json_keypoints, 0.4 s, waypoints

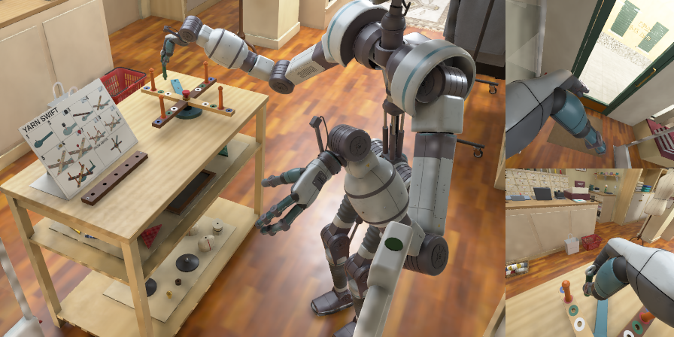R 532 -912 201, 42 -10 -90, -16 -99 3, 2, tips 21 41 153, 24 71 155, 9 56 79. L 619 341 382, 70 -44 -57, -48 -87 10, 119, tips 21 14 152, 30 -130 154, 6 -130 154. Base. Camera 1030 1157 1182, -33 -72 -61, -91 41 1
{"right": {"points": [481.3, -899.3, 308.6, 534.1, -900.5, 200.3, 530.4, -922.7, 201.0], "thumb": [20.9, 40.8, 153.2], "index": [24.2, 71.5, 154.7], "middle": [9.0, 55.8, 78.7]}, "left": {"points": [535.8, 394.1, 450.1, 586.2, 280.3, 388.9, 652.3, 401.8, 375.3], "thumb": [21.4, 13.6, 151.9], "index": [29.9, -129.6, 153.6], "middle": [5.8, -130.1, 154.5]}, "base": [0.0, 0.0, 0.000]}

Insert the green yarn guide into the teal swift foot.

{"right": {"points": [408.8, -1018.0, 261.4, 462.0, -1022.4, 153.5, 458.5, -1042.1, 154.4], "thumb": [23.1, 55.4, 149.2], "index": [26.1, 58.3, 150.0], "middle": [8.9, 55.8, 78.6]}, "left": {"points": [535.8, 393.7, 450.6, 586.3, 280.0, 389.3, 652.3, 401.6, 375.8], "thumb": [21.3, 13.5, 151.9]}}
